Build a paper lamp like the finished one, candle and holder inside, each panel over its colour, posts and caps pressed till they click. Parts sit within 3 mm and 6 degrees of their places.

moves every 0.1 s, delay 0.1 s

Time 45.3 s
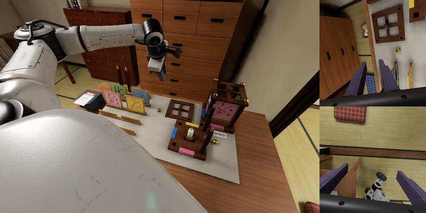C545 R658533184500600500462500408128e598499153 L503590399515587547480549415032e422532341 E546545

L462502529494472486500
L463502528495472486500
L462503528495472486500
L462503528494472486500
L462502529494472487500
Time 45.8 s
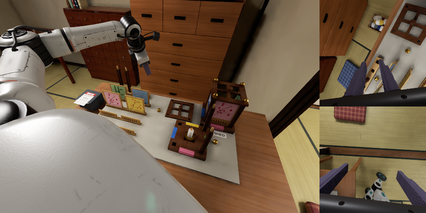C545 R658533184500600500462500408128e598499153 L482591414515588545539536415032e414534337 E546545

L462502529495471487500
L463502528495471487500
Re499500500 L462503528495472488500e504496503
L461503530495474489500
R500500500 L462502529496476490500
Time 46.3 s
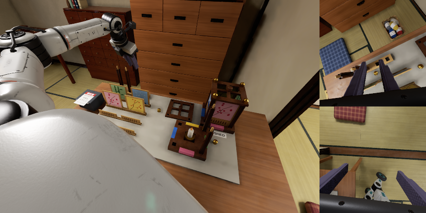C545 R658533184500600500462500408128e598498153 L461593430514590542585511448032e414534337 E546545

L472508521498485494500
L483511513500494498500
L493508506
hold
hold
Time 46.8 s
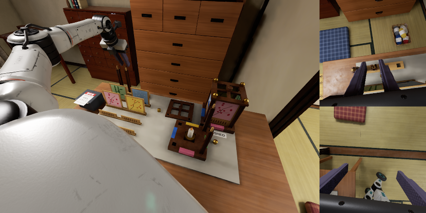C545 R658533184500600500462500408128e598498153 L448596440513590541595500469032e419534340 E546545

hold
L500511500
L500522500
L500530501
L501533501500500499500
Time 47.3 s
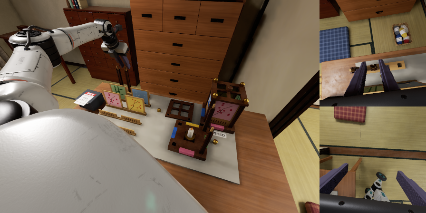C545 R658533184500600500462500408128e598498153 L448601440513590541595501469032e419535340 E546545

L501529501
L500521501500500500468
L500511500
L500504500
hold
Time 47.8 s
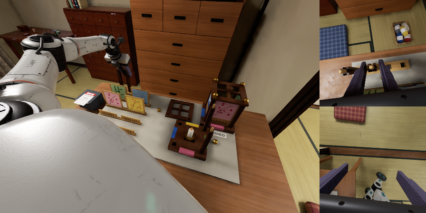C545 R658533184500600500462500408128e598498153 L448614441513590541595500469032e421539341 E546545

hold
hold
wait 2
L500487500
L500473500
L500464500
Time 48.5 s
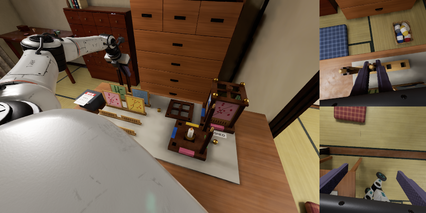C545 R658533184500600500462500408128e598498152 L448612441513590541595500469017e421538341 E546545

L500459499
L502453496
L506451491
L513455482
L518463472
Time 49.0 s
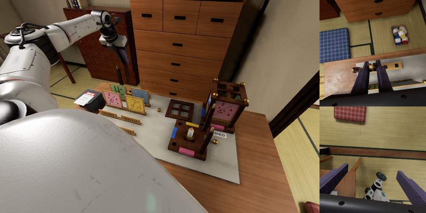C545 R658533184500600500462500408128e598498153 L449589439513590541595500469017e417533339 E546545

L524475464500501500500
L528485459
L529493456
L530498455
L531502455
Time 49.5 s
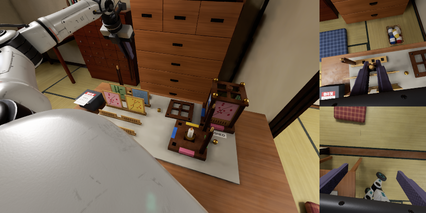C545 R658533184500600500462500408128e598498153 L462575419513590542595501469017e408534333 E546545

L531503455
L531503455
L530503454
L531503454
L531503454
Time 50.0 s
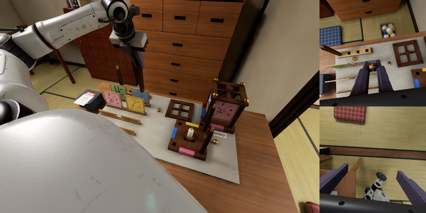C545 R658533184500600500462500408128e598498153 L478576395513589543595501469017e405534331 E546545

L531503455
Re500500500 L531503455e514492510
L530502455499501500500e517488511
L530501455
L529503455
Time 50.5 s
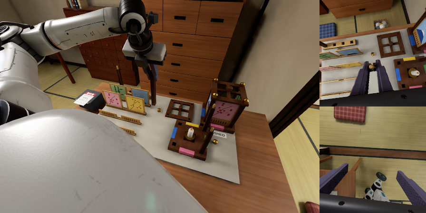C545 R658533184500600500462500408128e598498153 L495576370514589542595500468017e412531336 E546545

L530504456
L529508456
L528514458
L525524463
L521535469499501499500e536501509
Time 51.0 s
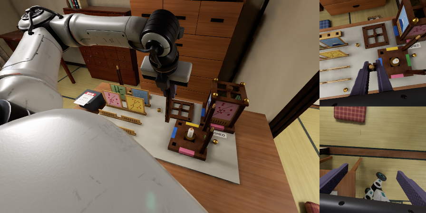C545 R658533184500600500462500408128e598498153 L511580346514590542595501468017e432524344 E546545

L514544479
L508547488
L503539495
L500526499
L500512500
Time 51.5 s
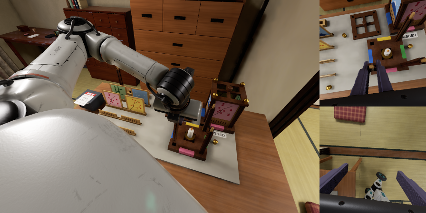C545 R658533184500600500462500408128e598498152 L518602335515590541594500467017e446531348 E546545

L500503500
L500500500
hold
hold
L500502500
L501505500
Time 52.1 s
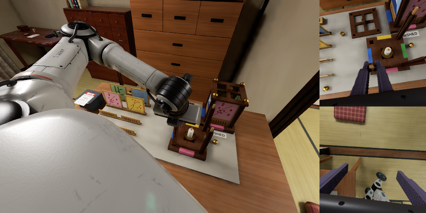C545 R658533184500600500462500408128e598498152 L518606335515590541594499467017e446532348 E546545

L501507500
L500508500
L500511500
L501513500500499501500e507501501
L501512501e506501501
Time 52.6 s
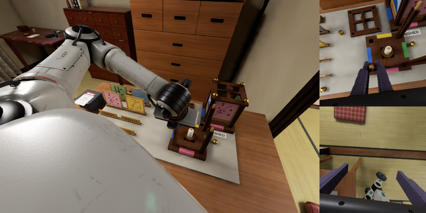C545 R658533184500600500462500408128e598498153 L518611335514590541595500467017e447534348 E546545

L501509501500500500500
L500510502
L500513502
L500514502
hold
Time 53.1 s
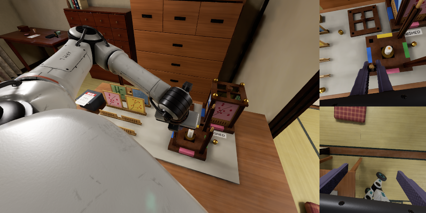C545 R658533184500600500462500408128e598499153 L519613336514589543595500468018e449535349 E546545

hold
hold
L499505500
L499499499
L499498498
hold
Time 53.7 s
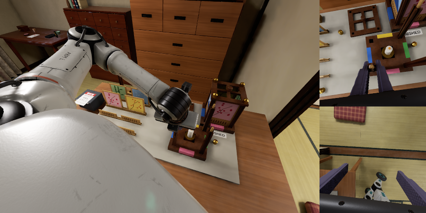C545 R658533184500600500462500408128e598498152 L518612336514589542595500468017e448535348 E546545

hold
hold
L500497498499500501515
hold
hold
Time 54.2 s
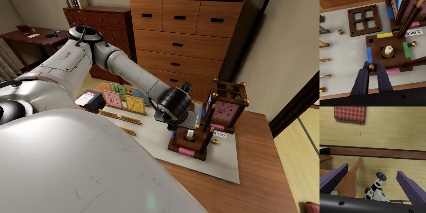C545 R658533184500600500462500408128e598498152 L518613335514590542595500468017e448535348 E546545

hold
hold
hold
hold
hold
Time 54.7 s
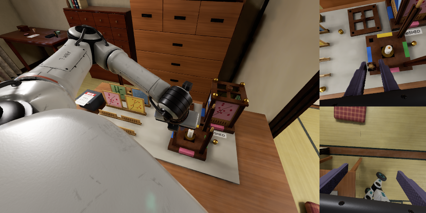C545 R658533184500600500462500408128e598498152 L518612335514590542595500468032e448534348 E546545

L500488500
L500473500
L500460500
L498454503e491479497
L490458513500500500500e475483495
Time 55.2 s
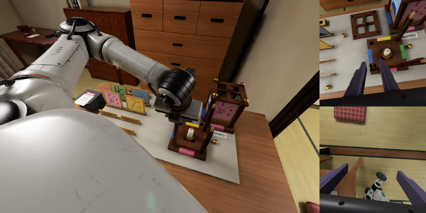C545 R658533184500600500462500408128e598498153 L518598335514590541595500468032e447530348 E546545

L480468525e462493491
L473484535501500500500e453503488
L470496541502500499500
L468501542
L468503541502499500500
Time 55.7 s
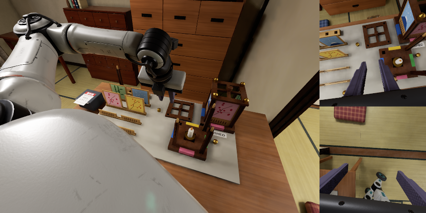C545 R658532184500600500462500408128e598498153 L505587352515589542595500468032e425528342 E546545

L468503542
L468502542502500500500
L468502542502500500500
L468502541502500500500
L469502541502500499500
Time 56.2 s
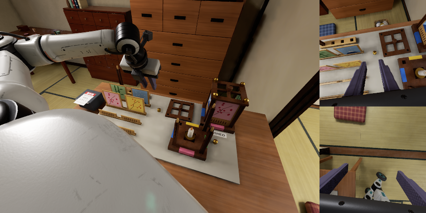C545 R658532184500600500462500408128e598498153 L488588375515588545595500468032e405535331 E546545

L468503542502499499500
L468503542502499500500
L469502541502500500500
L469502541502500500500
L468502542502500500500
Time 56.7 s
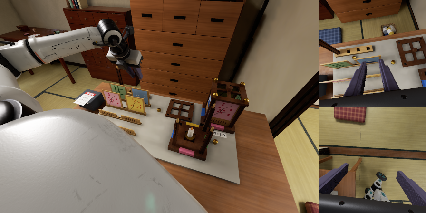C545 R658532184500600500462500408128e598498153 L470590398516587547595500468032e398538324 E546545

L468502542502500499500
L468502541502499499500
L468502541503499500500
L469503541
L469503542502500500500
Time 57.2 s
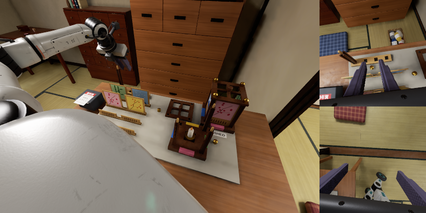C545 R658532184500600500462500408128e598498153 L452591421516585550595500469032e399537325 E546545

L469502542502500500500
L469502541502500500500
L471503539e523495519
Re500499499 L479508528501499500500e520494515
L489511515
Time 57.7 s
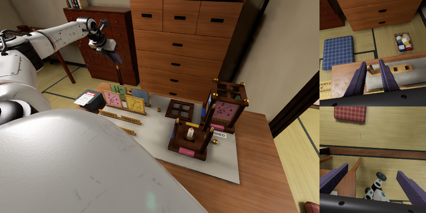C545 R658533184500600500462500408128e598499153 L436594443517584551595500469032e408536334 E546545

L496506506
L499503501
L501501500501500500500
L501500500
hold
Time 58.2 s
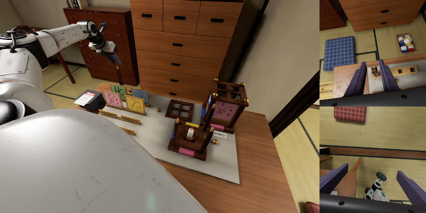C545 R658533184500600500462500408128e598498153 L434596446517583552595500469032e412535336 E546545

L500501500
L500511500
L501522500
L501530501
L501533501
L501528500
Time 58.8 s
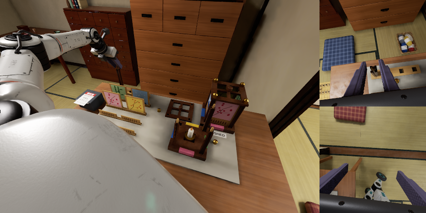C545 R658533184500600500462500408128e598498153 L434604446517583552595500469032e413536337 E546545

L500521500500500500468
L500512500
L500505500
hold
hold
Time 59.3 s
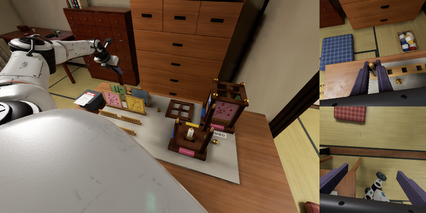C545 R658533184500600500462500408128e598498153 L434614446517583553595500469017e415539338 E546545

hold
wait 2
L500488500
L500475500
L500464500
L501458500
